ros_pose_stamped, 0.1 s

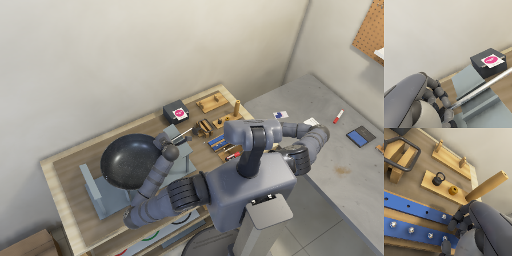R 526 -255 34, 0 0 -100, 100 -7 0, 9, tips 17 30 107, 18 64 108, 6 44 74, -10 40 66, -21 39 60. L 486 173 186, 30 -19 -94, -94 -25 -25, 0, tips 18 -36 107, 19 -53 108, 6 -44 65, -10 -42 57, -23 -46 100. Base. Camera -417 386 1478, 58 -22 -78, -33 -94 2
right_pose: {position: {x: 0.5257, y: -0.2555, z: 0.0342}, orientation: {x: 0.731, y: 0.682, z: -0.002, w: 0.001}}
right_gripper: {position: 0.0090}
right_thumb: {thumb_x: 0.0174, thumb_y: 0.0300, thumb_z: 0.1067}
right_index: {index_x: 0.0178, index_y: 0.0644, index_z: 0.1079}
right_middle: {middle_x: 0.0065, middle_y: 0.0436, middle_z: 0.0743}
right_ring: {ring_x: -0.0097, ring_y: 0.0404, ring_z: 0.0657}
right_little: {little_x: -0.0213, little_y: 0.0387, little_z: 0.0596}
left_pose: {position: {x: 0.4862, y: 0.1729, z: 0.1859}, orientation: {x: -0.771, y: 0.611, z: -0.179, w: 0.017}}
left_gripper: {position: 0.0000}
left_thumb: {thumb_x: 0.0182, thumb_y: -0.0356, thumb_z: 0.1065}
left_index: {index_x: 0.0193, index_y: -0.0534, index_z: 0.1082}
left_middle: {middle_x: 0.0062, middle_y: -0.0444, middle_z: 0.0650}
left_ring: {ring_x: -0.0100, ring_y: -0.0424, ring_z: 0.0571}
left_little: {little_x: -0.0231, little_y: -0.0456, little_z: 0.0997}
base: {forward: 0.0000, left: 0.0000, turn_left: 0.000}

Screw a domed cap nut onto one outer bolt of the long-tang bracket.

right_pose: {position: {x: 0.5253, y: -0.2555, z: 0.0272}, orientation: {x: 0.731, y: 0.682, z: -0.001, w: 0.001}}
right_gripper: {position: 0.0091}
right_thumb: {thumb_x: 0.0174, thumb_y: 0.0298, thumb_z: 0.1068}
right_index: {index_x: 0.0178, index_y: 0.0645, index_z: 0.1078}
right_middle: {middle_x: 0.0065, middle_y: 0.0436, middle_z: 0.0744}
right_ring: {ring_x: -0.0098, ring_y: 0.0404, ring_z: 0.0657}
right_little: {little_x: -0.0211, little_y: 0.0387, little_z: 0.0596}
left_pose: {position: {x: 0.4858, y: 0.1729, z: 0.1864}, orientation: {x: -0.771, y: 0.611, z: -0.179, w: 0.017}}
left_gripper: {position: 0.0003}
left_thumb: {thumb_x: 0.0182, thumb_y: -0.0391, thumb_z: 0.1050}
left_index: {index_x: 0.0198, index_y: -0.0499, index_z: 0.1062}
left_middle: {middle_x: 0.0062, middle_y: -0.0442, middle_z: 0.0652}
left_little: {little_x: -0.0230, little_y: -0.0456, little_z: 0.0997}
